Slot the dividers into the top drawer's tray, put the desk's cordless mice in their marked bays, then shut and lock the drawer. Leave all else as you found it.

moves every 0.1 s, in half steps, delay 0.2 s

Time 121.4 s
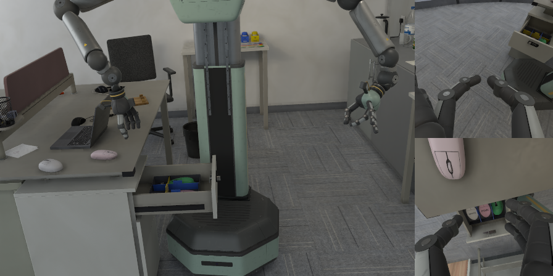C522 R408652659514599504519494598071t500455645i523544647m500544647r477544647e360530699 L628648628429557459450500587009t500515645i523398629m500488647r477399631e640540687

R412498490495504509500
R427498491495504509500
R450498495
R469498499498502503500
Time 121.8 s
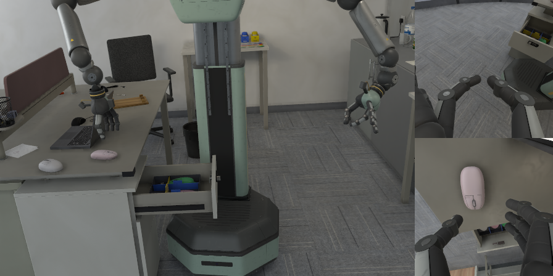C522 R389652656507600500523499597071t500455645i523544647m500544647r477544647e359524702 L628648628429557459450500587009t500515645i523398629m500488647r477399631e640540687

R485498498
hold
hold
hold
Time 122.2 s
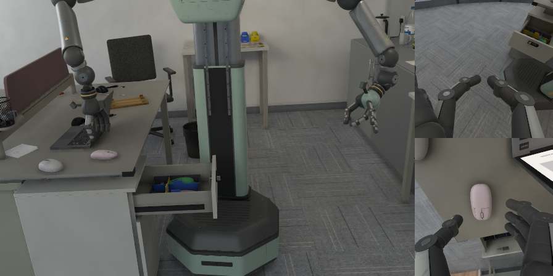C522 R382651655505600499524500597071t500455645i523544647m500544647r477544647e359523703 L628648628429557459450500587009t500515645i523398629m500488647r477399631e640540687

hold
hold
R503500502
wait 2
R499500502
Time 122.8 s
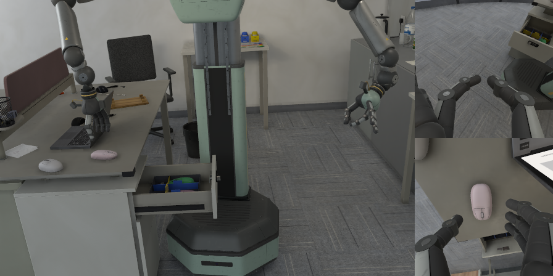C522 R383652655505600499524500597071t500455645i523544647m500544647r477544647e359523703 L628648628429557459450500587009t500515645i523398629m500488647r477399631e640540687

hold
Rt500502500i500498500m500498500r500498500
R500506500i500499500m500499500r500499500
R498518499t500506500i500497500m500497500r500497500
R494534499500502500500t500501500i500499500m500499500r500500499
R492546498t500504500i500497500m500497500r500497500
R493552496500502500500t500499500i500499500m500499500r500499500
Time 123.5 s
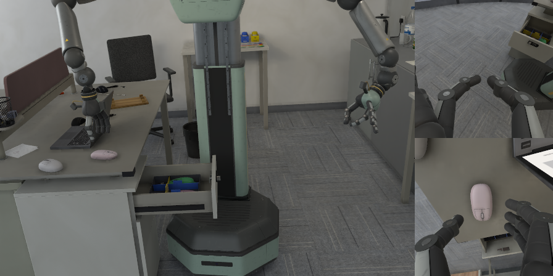C522 R382656655505600499525500597066t500458645i523542647m500542647r477542647e359526701 L628648628429557459450500587009t500515645i523398629m500488647r477399631e640540687

R495552497
R498546499499502502500
R498540499
R499534502
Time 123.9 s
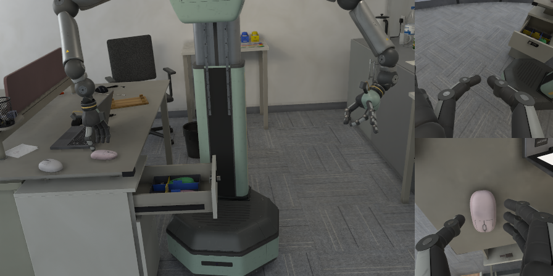C522 R381666654505600499526500597065t500458645i523541647m500541647r477541647e362535698 L628648628429557459450500587009t500515645i523398629m500488647r477399631e640540687

R499526502t500502500i500498500m500498500r500498500
R499518502t500505500i500495500m500495500r500495500
R499512502
Rt500505500i500495500m500495500r500495500
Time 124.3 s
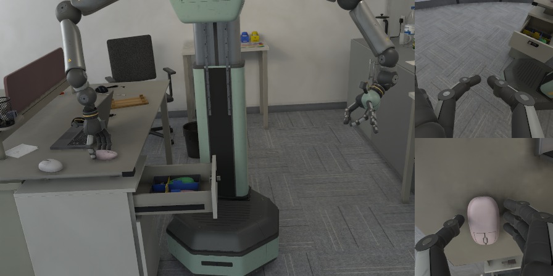C522 R381673654505600498527500596064t500458645i523540647m500540647r477540647e363539697 L628648628429557459450500587009t500515645i523398629m500488647r477399631e640540687

Rt500505500i500495500m500495500r500495500
Rt500505500m500495500r500495500
Rt500505500i500495500m500495500r500495500
Rt500499500m500499500r500501500
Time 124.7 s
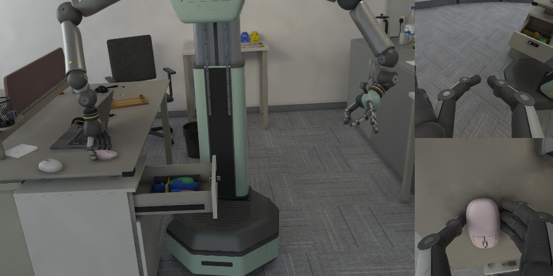C522 R381673654504600499527500596053t500463645i523537646m500534647r477535647e363540697 L628648628429557459450500587009t500515645i523398629m500488647r477399631e640540687

Rt500499500i500495501r500501500
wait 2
Ri500495500
hold
R498502499498500499500i500495500
Ri500495500
Ri500495500
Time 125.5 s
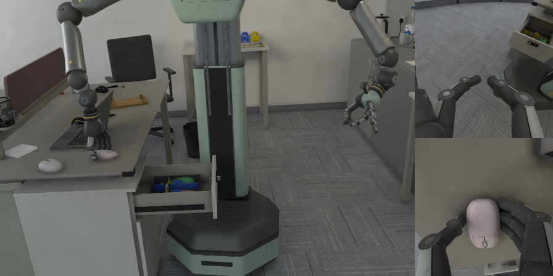C522 R381673654505600499527500596053t500463645i523533647m500533647r477535647e363540696 L628648628429557459450500587009t500515645i523398629m500488647r477399631e640540687

R498500499i500495500
R500498500i500495500
R500496500i500495500
Ri500499500
Rt500505499i500499499m500497499r500498499
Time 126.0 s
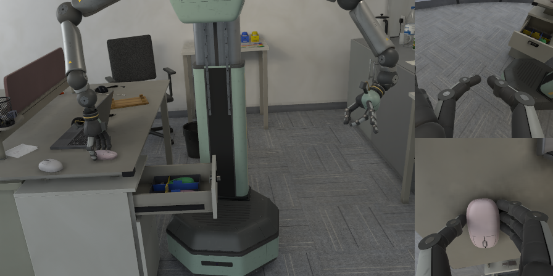C522 R381673654505600499527500596053t500462645i523528647m500533647r477535647e363540697 L628648628429557459450500587009t500515645i523398629m500488647r477399631e640540687

Rt500510498i500497499m500495499r500495499
Rt500513498i500495499m500494499r500494499
Rt500511498i500494499
R499498502t500511498i500493499m500493499r500494500
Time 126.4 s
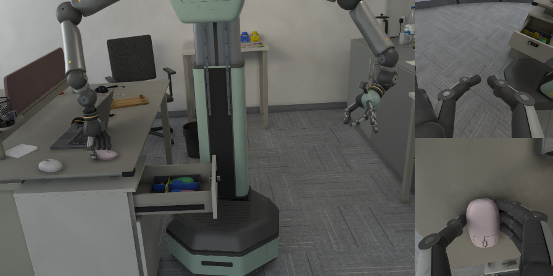C522 R381673654505600499527500596050t500465645i523528646m500532646r477533646e363539697 L628648628429557459450500587009t500515645i523398629m500488647r477399631e640540687

R499490502
R500478500r500494499
R500460500
R502446501500502500500
R508442502500506500500
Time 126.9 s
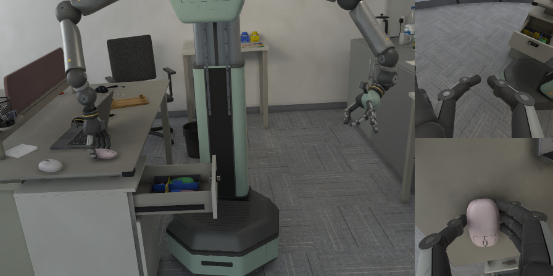C522 R381670654505600498527500596049t500465645i523528646m500532647r477533647e362536698 L628648628429557459450500587009t500515645i523398629m500488647r477399631e640540687

R517448503502514501500
R529466502504522500500
R538480501506530501500
R543488501506534501500
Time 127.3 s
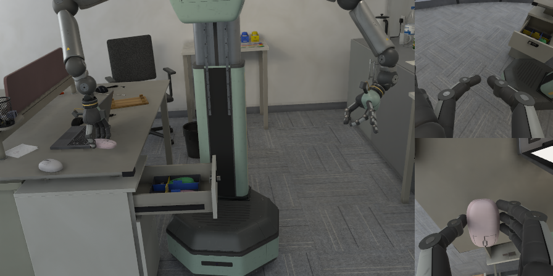C522 R384659654504600499534500594049t500465645i523528646m500532647r477533646e360530700 L628648628429557459450500587009t500515645i523398629m500488647r477399631e640540687

R545492502505536503500e504512481
R546494503505536503500e505516478
R546494500506538501500e507522483
R546494503508538502500
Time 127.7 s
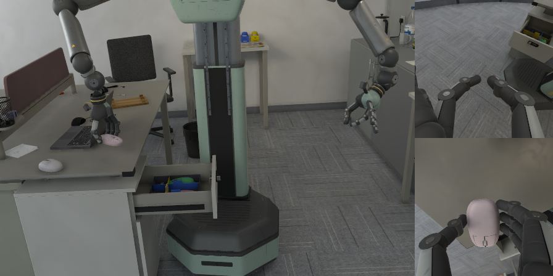C522 R393656654502600503557497582049t500465645i523528646m500532647r477533646e361532697 L628648628429557459450500587009t500515645i523398629m500488647r477399631e640540687

R546494503508538502500
R546494500506536501500
R543494501505536503500
R545494502505536503500
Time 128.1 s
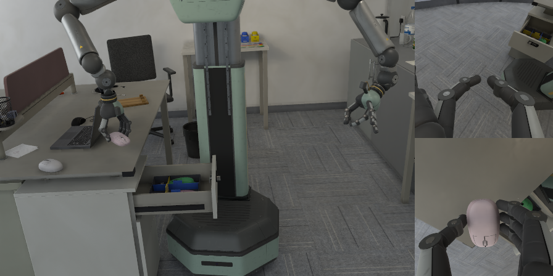C522 R403655655502600508578494563049t500465645i523528646m500532647r477533646e363538693 L628648628429557459450500587009t500515645i523398629m500488647r477399631e640540687

R546496503506536501500
R545498502506538501500
R543500501506538501500
R545502502507536499500
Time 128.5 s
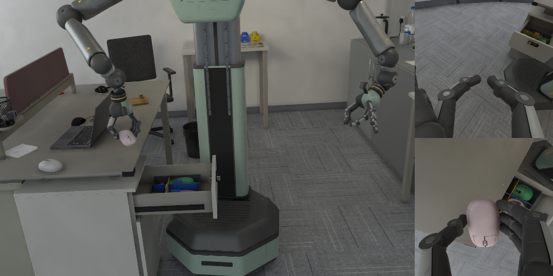C522 R415654655502599512593494535049t500465645i523528646m500532647r477533646e366544689 L628648628429557459450500587009t500515645i523398629m500488647r477399631e640540687

R544504504505536498500
R542506503505538498500
R540506502505538498500
R543510501506536497500
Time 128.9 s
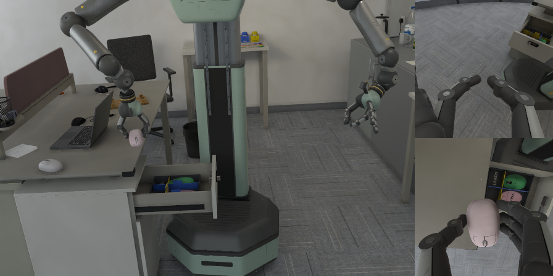C522 R423655655506599515599493511049t500465645i523528646m500532647r477533646e369550686 L628648628429557459450500587009t500515645i523398629m500488647r477399631e640540687

R540512502506536497500
R540514502505536496500
R539516504505536496500
R539516504505538496500
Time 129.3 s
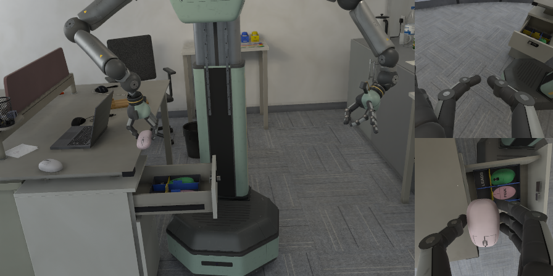C522 R433658655512598517598491483049t500465645i523528646m500532647r477533646e373556685 L628648628429557459450500587009t500515645i523398629m500488647r477399631e640540687

R542516503505538496500
R540518502503536495500
R539518504504536493500
R539516504506536494500
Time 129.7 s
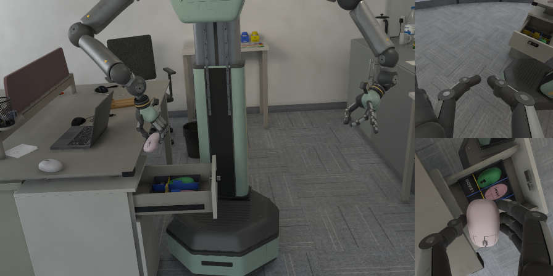C522 R442661655520597516589489456049t500465645i523528646m500532647r477533646e376560686 L628648628429557459450500587009t500515645i523398629m500488647r477399631e640540687

R537518503505536496500
R536520502503536495500
R533522502503536495500
R530526503503538495500
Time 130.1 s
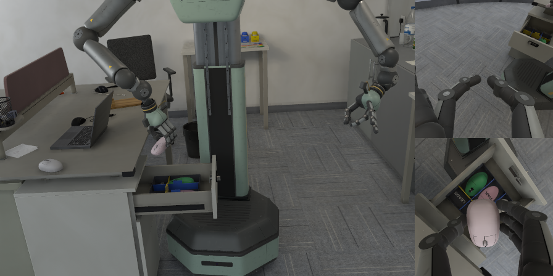C522 R452666655528595513571488430049t500465645i523528646m500532647r477533646e379565689 L628648628429557459450500587009t500515645i523398629m500488647r477399631e640540687

R528528504503538495500e511514517
R523530504501536494500
R519534504501536494500
R516536504499536493500
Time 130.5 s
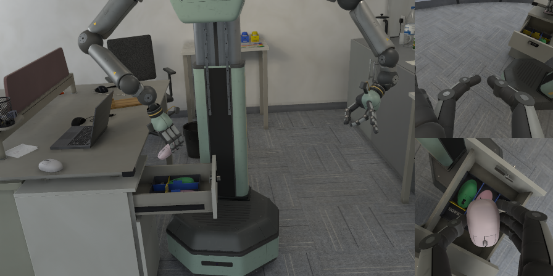C522 R458672656534594507551488415049t500465645i523528647m500532647r477533646e382568693 L628648628429557459450500587009t500515645i523398629m500488647r477399631e640540687

R514540503499538493500
R511542504499538493500
R510542503499536493500
R510544503498534495500
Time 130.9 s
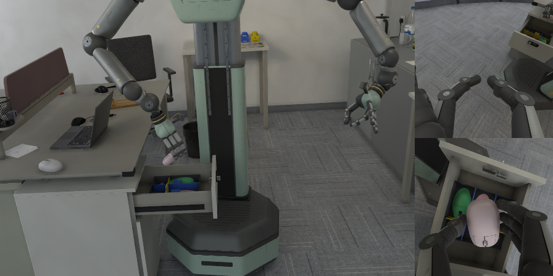C522 R462681656540592498524487404049t500465645i523528647m500532647r477533646e386572699 L628648628429557459450500587009t500515645i523398629m500488647r477399631e640540687

R507548504498532495500
R504556505498522495500
R501562503499512497500
R502552501500506500500
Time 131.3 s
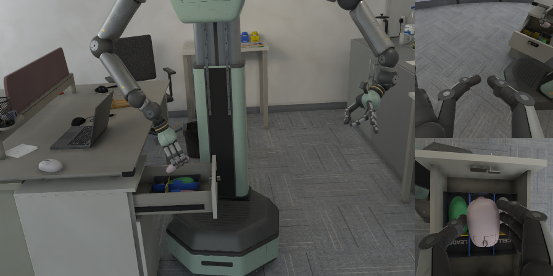C522 R464691656542590488499487401049t500465645i523528647m500532647r477533646e392577704 L628648628429557459450500587009t500515645i523398629m500488647r477399631e640540687

R501536503
R497516501
R497504501
hold
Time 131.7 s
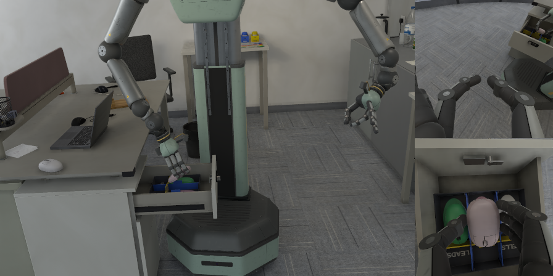C522 R464701656542590486495487401049t500465645i523528647m500532647r477533646e397581703 L628648628429557459450500587009t500515645i523398629m500488647r477399631e640540687

hold
R500506500
R501516503498498499500
R503528504
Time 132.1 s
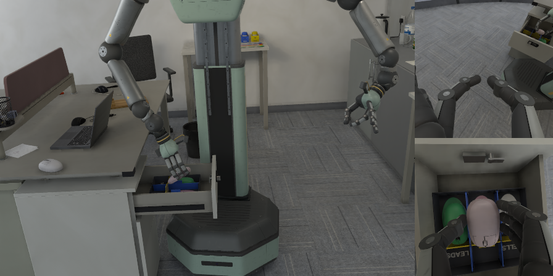C522 R464702656542590486495487401049t500465645i523528647m500532647r477533646e398581703 L628648628429557459450500587009t500515645i523398629m500488647r477399631e640540687

R501536503500496500500
R502536501
R499534502498498499500
R498528503
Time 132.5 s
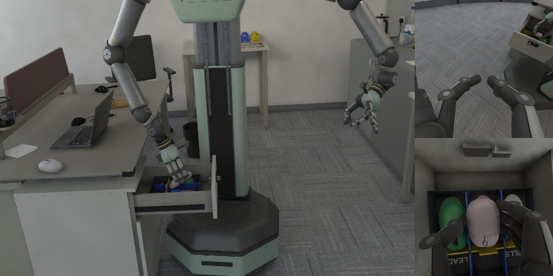C522 R465709656543589487498486401049t500465645i523528647m500532647r477533646e403584700 L628648628429557459450500587009t500515645i523398629m500488647r477399631e640540687

R499522502
R498514499
R500508500t500508499i500495499m500495499r500495499
R499504502t500503500i500498500m500498500r500498500
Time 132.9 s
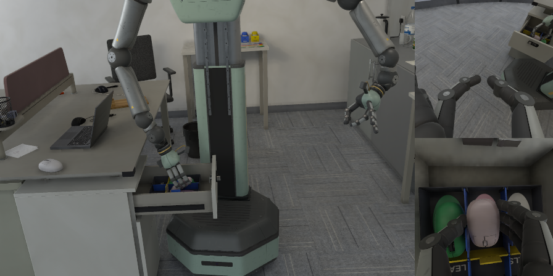C522 R465715657543589486498486401049t500465645i523528647m500532647r477533646e407586699 L628648628429557459450500587009t500515645i523398629m500488647r477399631e640540687

Rt500499500i500501500m500501500r500501500
hold
Rt500499500i500501500m500501500r500501500
Ri500501500m500501500r500501500
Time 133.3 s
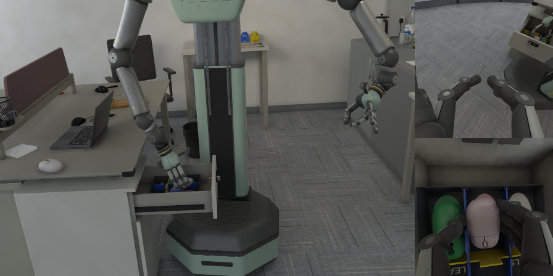C522 R465715657543589486498486401052t500463645i523529647m500533647r477534646e408587698 L628648628429557459450500587009t500515645i523398629m500488647r477399631e640540687

Rt500497500i500503500m500503500r500504500
Rt500496500m500503500r500505500
Rt500495500
Rr500504500
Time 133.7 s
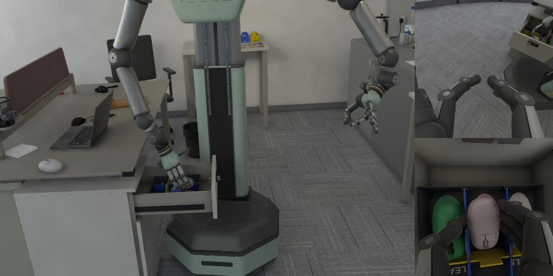C522 R465715657543589486498486401055t500462645i523531647m500535647r477536646e407587698 L628648628429557459450500587009t500515645i523398629m500488647r477399631e640540687

Rr500504500
R499500502t500497500r500504500
R498500503r500504500
R498500503
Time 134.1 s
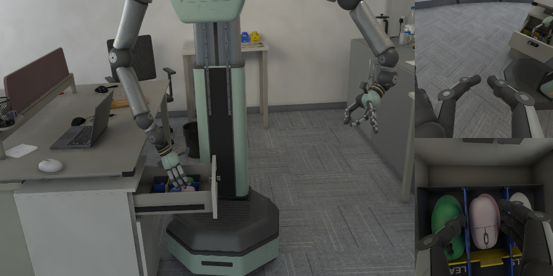C522 R465715657543589486498486401059t500460645i523532647m500536647r477537646e407587699 L628648628429557459450500587009t500515645i523398629m500488647r477399631e640540687

hold
hold
R499492502e489494499
R499480502
R500460500t500501500i500503500m500501500r500499501
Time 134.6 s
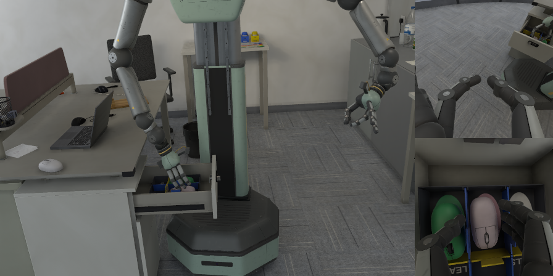C522 R465715657543589486498486401059t500459645i523532647m500536647r477539646e406586699 L628648628429557459450500587009t500515645i523398629m500488647r477399631e640540687

R499444502t500503500i500505500r500497500
R497430501501502503500
R494418499t500499500i500506500m500503500r500501500
R490408494502506505500t500495500i500507500m500507500r500505500
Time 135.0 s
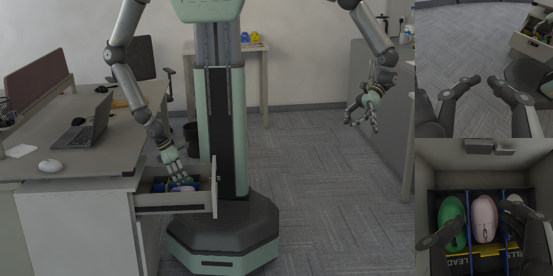C522 R465705657542590486498486401059t500459645i523535647m500537647r477538647e398581703 L628648628429557459450500587009t500515645i523398629m500488647r477399631e640540687

R484402491503508506500t500491500i500510500m500510500r500509500e445456513
R480402491502510508500t500491500i500509500m500509500r500509500e446454507
R469406490502510508500
R458416488504510509500
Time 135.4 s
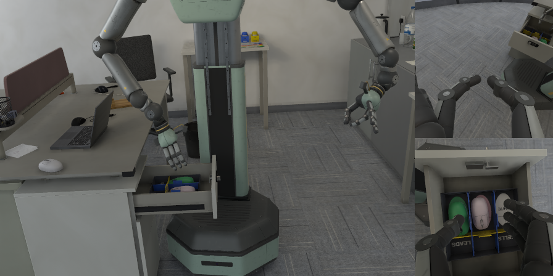C522 R462685656537592486494487401072t500455645i523544647m500544647r477544647e386572707 L628648628429557459450500587009t500515645i523398629m500488647r477399631e640540687

R445426488504510509500
R431438484504510509500
R420446483505508507500
R410454484505508507500
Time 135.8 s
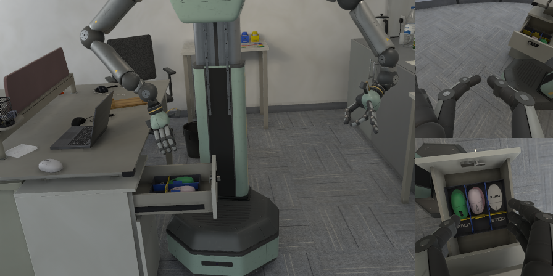C522 R452667653529594485487489402080t500450645i523548647m500548647r477548647e376561707 L628648628429557459450500587009t500515645i523398629m500488647r477399631e640540687

R404460483504510509500
R406466484504510509500
R403470485507510508500
R400476483507510508500
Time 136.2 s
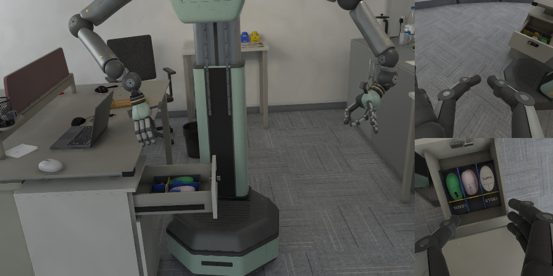C522 R429657649521597487480491402080t500450645i523548647m500548647r477548647e368548706 L628648628429557459450500587009t500515645i523398629m500488647r477399631e640540687

R400482483505510507500
R398486482504510509500
R398492482506510510500
R398494482507510508500
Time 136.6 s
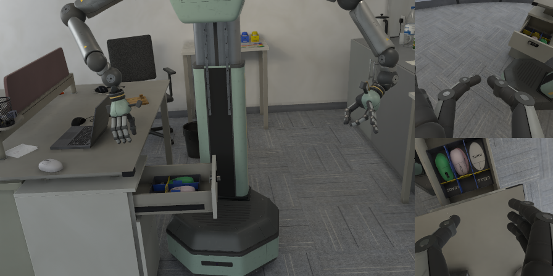C522 R407652645514598490473494404080t500450645i523548647m500548647r477548647e363538705 L628648628429557459450500587009t500515645i523398629m500488647r477399631e640540687

R398496482507508508500
R395496483507508508500
R397496484505510507500
R395496483504510509500
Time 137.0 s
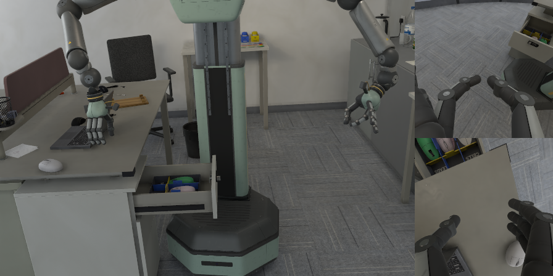C522 R384651641507600494466497406080t500450645i523548647m500548647r477548647e362535703 L628648628429557459450500587009t500515645i523398629m500488647r477399631e640540687

R396496481506510510500
R398496482507510508500
R400498483507510508500
R410498484505508507500
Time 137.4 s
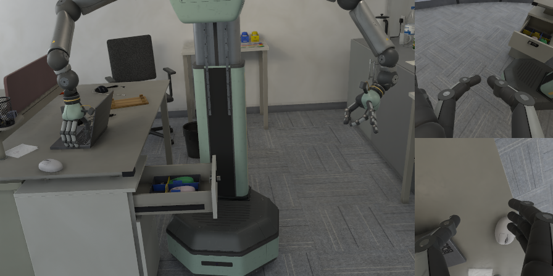C522 R364651637501600497460498408080t500450645i523548647m500548647r477548647e362537699 L628648628429557459450500587009t500515645i523398629m500488647r477399631e640540687

R425496486503508506500
R446496490503506506500
R468498496
R487498499
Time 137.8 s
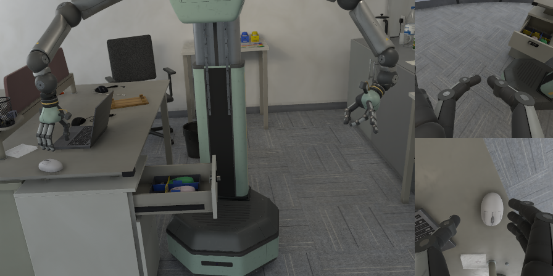C522 R346650633497600501454500411080t500450645i523548647m500548647r477548647e364540693 L628648628429557459450500587009t500515645i523398629m500488647r477399631e640540687

R496498503
hold
hold
R500508500499502502500t500503500i500499500m500498500r500498500
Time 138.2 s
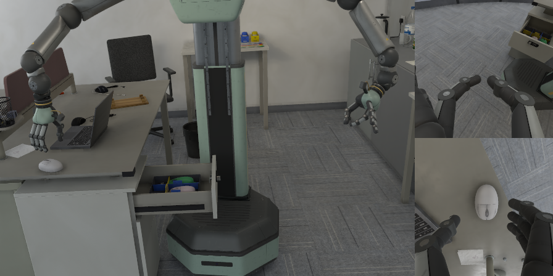C522 R343650633496600502454500411080t500450645i523548647m500548647r477548647e364541692 L628648628429557459450500587009t500515645i523398629m500488647r477399631e640540687

R498518499m500499500r500499500
R497534496500504500500t500507500i500498500m500497500r500497500e510518478
R497546494500504500500t500501500i500498500m500498500r500498500
R498552492502504501500t500502500m500498500r500498500
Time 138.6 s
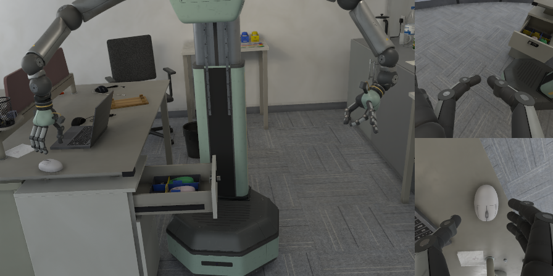C522 R343655633495600502452500412076t500453645i523547647m500547647r477547647e365543690 L628648628429557459450500587009t500515645i523398629m500488647r477399631e640540687

R498552495502504501500t500498500
R498544499t500499500
R497538501
R499532502
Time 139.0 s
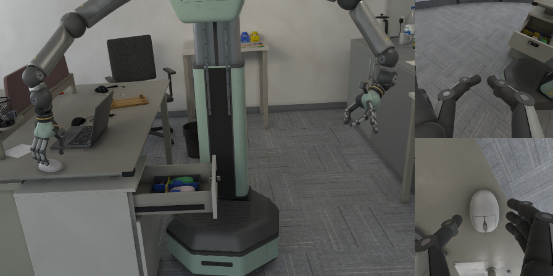C522 R342666631495600503450501413074t500454645i523546647m500545647r477545647e370550684 L628648628429557459450500587009t500515645i523398629m500488647r477399631e640540686

R501528503t500501500i500499500m500498500r500498500
R502518501t500505500i500495500m500495500r500495500
R500510500r500495500
Ri500495500m500495500r500495500
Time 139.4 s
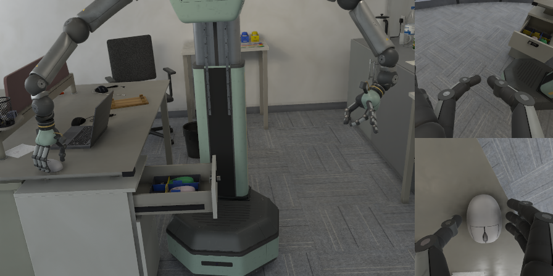C522 R342672631495600503450500413071t500454645i523545647m500543647r477544647e372554681 L628648628429557459450500587009t500515645i523398629m500488647r477399631e640540686

R500500500t500505500i500495500m500495500r500495500
Rt500505500i500495500m500495500r500495500
Rt500505500i500495500m500495500r500495500
Rt500505500i500495500m500495500r500495500
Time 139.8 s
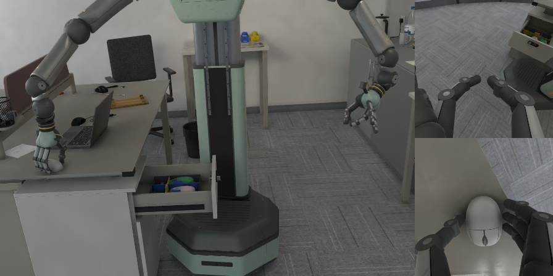C522 R342672631495600503450500413059t500460645i523538647m500537647r477538647e373554680 L628648628429557459450500587009t500515645i523398629m500488647r477399631e640540686

Rt500499500i500495500m500495500r500501500
Rt500499500i500495500m500500499r500501500
Ri500495500
Ri500495500m500501500
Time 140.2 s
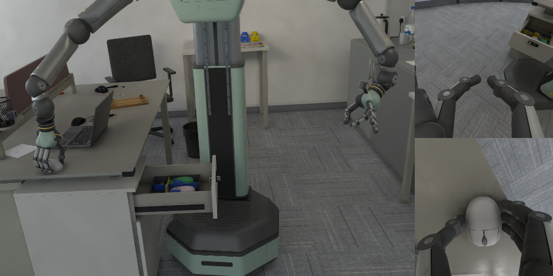C522 R342672631495600503450500413057t500460645i523533647m500535647r477538647e373554680 L628648628429557459450500587009t500515645i523398629m500488647r477399631e640540686

Ri500494500
Ri500494500
Ri500494500
Rt500504500i500499500m500498500r500498500
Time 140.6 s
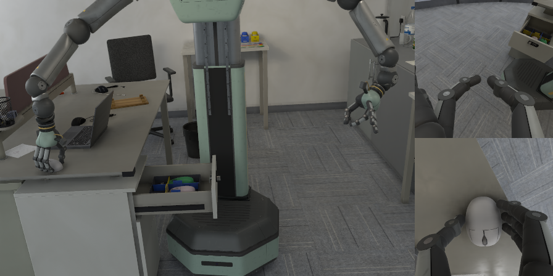C522 R342672631495600503450500413059t500460645i523528647m500536647r477538647e373554680 L628648628429557459450500587009t500515645i523398629m500488647r477399631e640540686

Rt500508499i500498499m500496500r500496500
Rt500513498i500496498m500494499r500494499
Ri500494498
Rt500512498i500493498m500494499r500493499
Rm500494499
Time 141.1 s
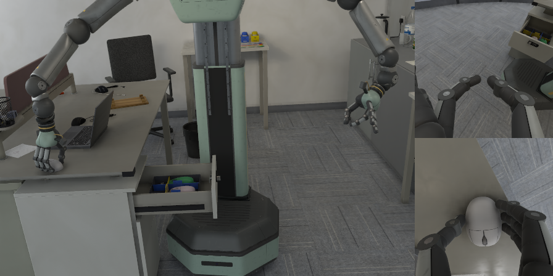C522 R342672631495600503450500413055t500462645i523527647m500534646r477536647e373554680 L628648628429557459450500587009t500515645i523398629m500488647r477399631e640540686

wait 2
R499490502
R501478503
R501460503
R503446502
R514442503498500499500
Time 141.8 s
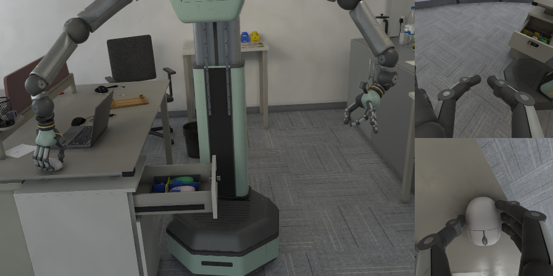C522 R342669631495600503450500413055t500462645i523526646m500534646r477536647e371552683 L628648628429557459450500587009t500515645i523398629m500488647r477399631e640540686

R533448502495498497500
R560464504493494496500
R582476504491490495500
R596486505490488492500
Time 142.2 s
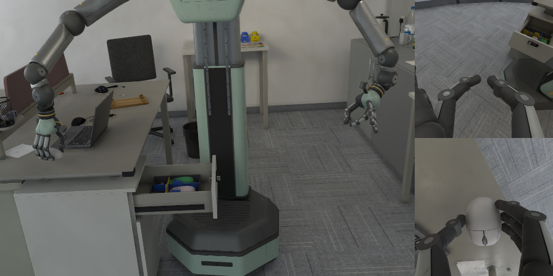C522 R347658631496600500451498413055t500462645i523526646m500534646r477536647e366545692 L628648628429557459450500587009t500515645i523398629m500488647r477399631e640540686

R600492505490488492500
R605494505488488493500
R605494505488490493500
R604492507489490491500
